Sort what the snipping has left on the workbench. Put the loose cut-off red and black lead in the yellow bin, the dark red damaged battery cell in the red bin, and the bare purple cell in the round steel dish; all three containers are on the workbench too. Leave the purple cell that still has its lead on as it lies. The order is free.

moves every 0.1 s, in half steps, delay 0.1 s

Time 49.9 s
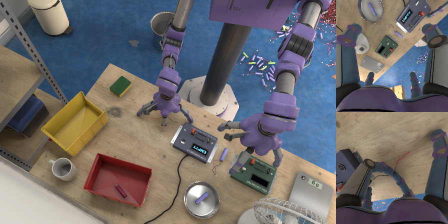C566 R510810377499598482512517598000t500492662i625500672m500509663r377500674 L580734320500600500418500557195t500610679i610500679m500390679r390500679

R483450499489500501500
R484454500490500500500
R490470500493500499500
hold
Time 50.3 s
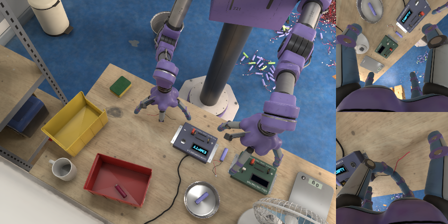C566 R507800377499597475512525596000t500492662i622500674m500509663r379500674 L580734320500600500418500557195t500610679i610500679m500390679r390500679

hold
hold
R480492496501508496500
R460482493505518491500
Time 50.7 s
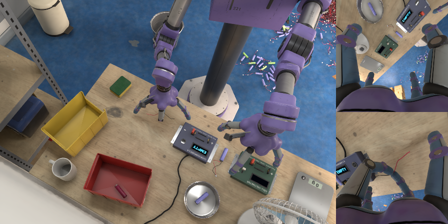C566 R507800377499597475513525596000t500492662i622500675m500509663r379500674 L580734320500600500418500557195t500610679i610500679m500390679r390500679

R439474489506528487500
R432470485506532484500
R425468485506534484500
R423468486507536485500t500502499m501495496
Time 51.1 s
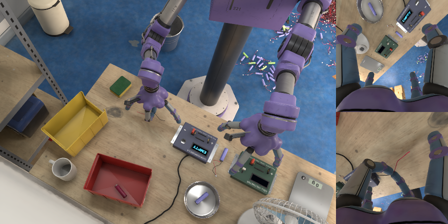C566 R494795374504598478534519592000t500492662i621500675m500509663r379500675 L580734320500600500418500557195t500610679i610500679m500390679r390500679

R423466486507536485500
R423466486506536484500
R423468486506534484500
R425468485504534485500
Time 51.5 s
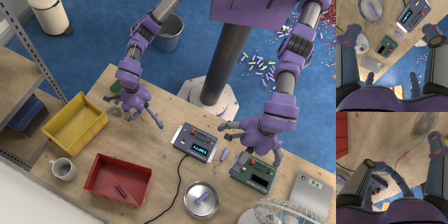C566 R478788372510598482558509581000t500491663i622500675m500509662r379500675 L580734320500600500418500557195t500610679i610500679m500390679r390500679

R425468485504536485500
R423468486506536484500
R423468486507536485500
R426466486506534487500
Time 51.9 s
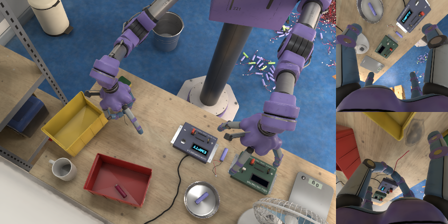C566 R463781369518597483577497564000t500491663i622500675m500509662r379500675 L580734320500600500418500557195t500610679i610500679m500390679r390500679

R425466487506534487500
R425468487506536487500
R423470486507536485500
R423468486506536487500
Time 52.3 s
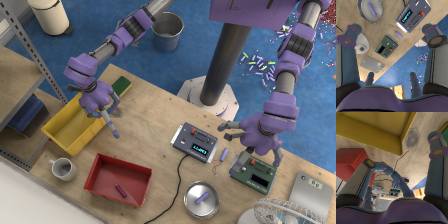C566 R447774366524595482590485542000t500491663i622500675m500509662r379500675 L580734320500600500418500557195t500610679i610500679m500390679r390500679

R423468486506536487500
R425472485506536487500
R427486484506534487500
R432502485505534488500
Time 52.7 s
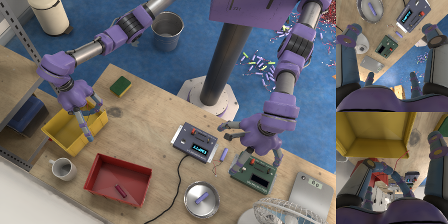C566 R432768363531593480594472517000t500491663i622500675m500509662r379500675 L580734320500600500418500557195t500610679i610500679m500390679r390500679

R443536487503530490500
R456568487502522494500
R475580490501514498500
R488568493
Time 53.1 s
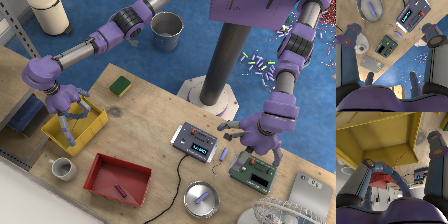C566 R422777360536591477593463499000t500491663i622500675m500509662r379500675 L580734320500600500418500557195t500610679i610500679m500390679r390500679

R495552496
R498538496
R500522497
Rm499495497
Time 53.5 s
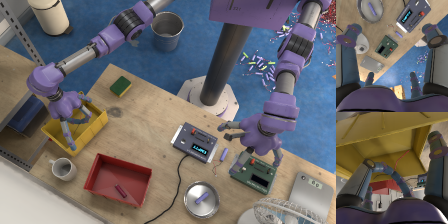C566 R421787360535591476593464497000t500491663i622500675m500509662r379500675 L580734320500600500418500557195t500610679i610500679m500390679r390500679

R498502499
hold
hold
Rt500502499m500497498
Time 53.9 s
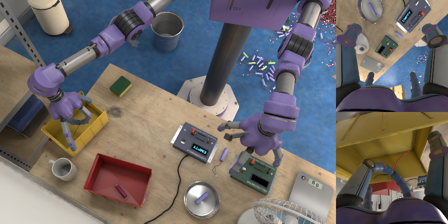C566 R421787360534591476593464497000t500491663i622500675m500509662r379500675 L580734320500600500418500557195t500610679i610500679m500390679r390500679

Rt500501500m500499500
Rt500498500m500502500
Rt500496500m500504500
Rt500492499i504500498m500508499r496500498
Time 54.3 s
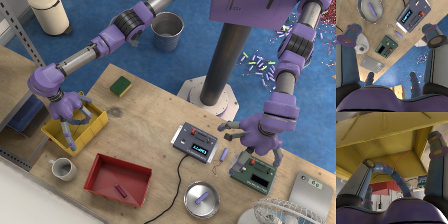C566 R421787359534591476593464497000t500490663i622500675m500510663r379500675 L580734320500600500418500557195t500610679i610500679m500390679r390500679

Rt500489500i514500491m500512500r486500491
Ri516500489r484500490
Ri516500489m500506501r484500489
Ri511500492r488500491
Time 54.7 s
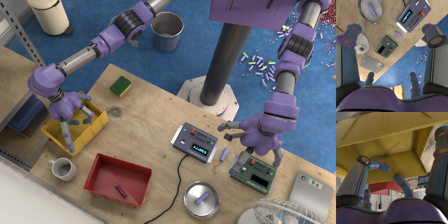C566 R421787359534591476593464497022t500479663i635500666m500521662r365500666 L580734320500600500418500557195t500610679i610500679m500390679r390500679

Ri508500494r492500493
Rr495500496
Ri502500498
Ri501500499r499500499
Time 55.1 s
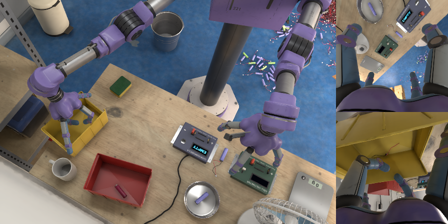C566 R421787359534591476593464497024t500478663i645500658m500522663r354500658 L580734320500600500418500557195t500610679i610500679m500390679r390500679

hold
R502496504i503500497
R505484509r496500496
R512472517r495500496
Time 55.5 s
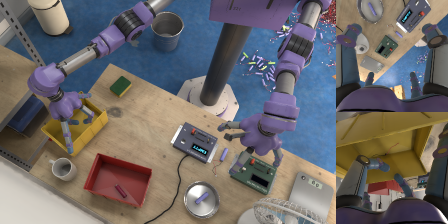C566 R421787360534591476593465497024t500478663i644500660m500522663r358500661 L580734320500600500418500557195t500610679i610500679m500390679r390500679

R519460524
R526450532r497500497
R529438540501500498500
R531430544
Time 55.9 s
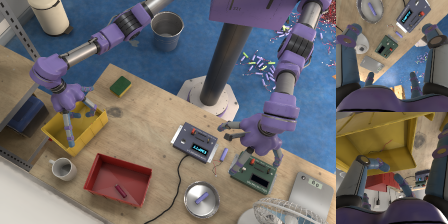C566 R425778365533591476594466497024t500478663i643500660m500522663r354500657 L580734320500600500418500557195t500610679i610500679m500390679r390500679

R530432543
R526438537
R521450531
R516464521
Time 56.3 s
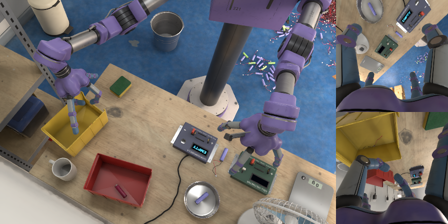C566 R431764373532592476594466497024t500478663i643500660m500522663r354500657 L580734320500600500418500557195t500610679i610500679m500390679r390500679

R507484511
hold
hold
hold
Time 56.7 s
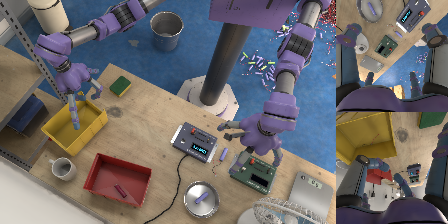C566 R433761375533591476594465497024t500478663i643500660m500522663r354500657 L580734320500600500418500557195t500610679i610500679m500390679r390500679

hold
hold
hold
hold
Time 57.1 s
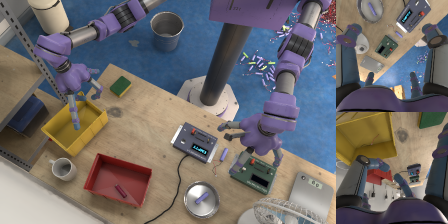C566 R433761375534591477593465497024t500478663i643500660m500522663r354500657 L580734320500600500418500557195t500610679i610500679m500390679r390500679

hold
hold
hold
hold
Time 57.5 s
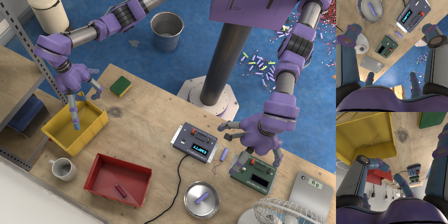C566 R433761375534591477593465497024t500478663i643500660m500522663r354500657 L580734320500600500418500557195t500610679i610500679m500390679r390500679

done
